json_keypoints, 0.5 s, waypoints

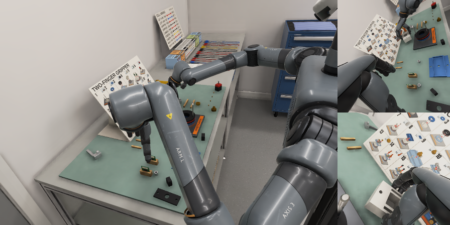R 683 -114 69, 0 1 -100, 86 51 0, 53, tips 17 12 124, 27 81 125, 6 82 125, -16 82 121. L 483 318 253, 0 -1 -100, -70 72 0, 96, tips 17 11 122, 29 -101 125, 6 -105 124, -18 -105 121. Base. Camera 166 668 660, 45 -70 -55, -87 -48 -9
{"right": {"points": [682.9, -115.5, 188.7, 651.5, -132.8, 68.5, 714.3, -96.0, 68.8], "thumb": [16.6, 12.2, 123.6], "index": [26.7, 81.3, 124.7], "middle": [5.6, 81.6, 124.6], "ring": [-15.7, 81.5, 121.4]}, "left": {"points": [482.9, 318.6, 372.9, 442.3, 359.3, 252.6, 523.3, 276.2, 253.1], "thumb": [17.1, 10.8, 122.1], "index": [28.6, -101.2, 125.1], "middle": [5.6, -105.2, 124.4], "ring": [-17.8, -105.1, 121.2]}, "base": [0.0, 0.0, 0.000]}

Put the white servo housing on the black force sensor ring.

{"right": {"points": [665.6, -111.5, 289.0, 647.6, -135.1, 169.2, 681.9, -88.6, 168.8], "thumb": [18.0, 32.4, 120.6], "index": [25.7, 69.3, 123.6], "middle": [5.6, 75.7, 123.7], "ring": [-15.4, 78.3, 121.1]}, "left": {"points": [482.7, 318.7, 372.9, 442.2, 359.4, 252.6, 523.2, 276.3, 253.2], "thumb": [17.0, 10.9, 122.1], "index": [28.7, -104.3, 123.7], "middle": [5.6, -105.4, 124.3], "ring": [-17.7, -104.7, 121.2]}}
